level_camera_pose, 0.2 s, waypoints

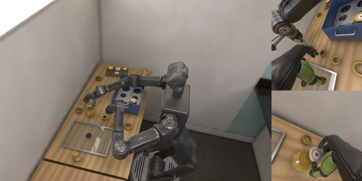R -262 1249 1147, 1 100 1, -88 1 47, 29, tips 17 17 107, 16 78 108, 6 44 65, -10 41 58, -22 41 52. L -61 1180 996, 1 100 0, 54 -1 -84, 74, tips 15 -2 124, 24 -91 125, 6 -92 125, -10 -41 65, -22 -39 59. Base. Camera 1348, 6 68 73, 100 -9 0
R435812537501600501412501547029t500500500i500500500m500500500r500500500l500500500 L485795499501600500554499416074t500500500i500500500m500500500r500500500l500500500 B500500500

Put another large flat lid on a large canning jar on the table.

R436812533501600501412501547014t500504499i501494499 Li500499500r500500499
